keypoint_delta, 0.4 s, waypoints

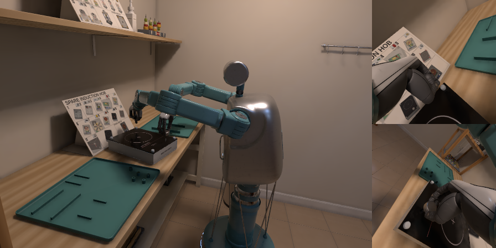R -80 411 1075, 0 100 0, -51 0 -86, 24, tips 15 26 124, 24 66 125, 6 66 125. L -269 421 1231, 1 98 17, 70 12 -71, 0, tips 21 -44 80, 17 -47 124, 6 -44 75. Base. Camera 529, 2 32 95, 100 -6 0

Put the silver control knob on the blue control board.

R500527501493500487507499511t503531489i497485495m499485494 Lt500500500i500499500m500500501 B500500500
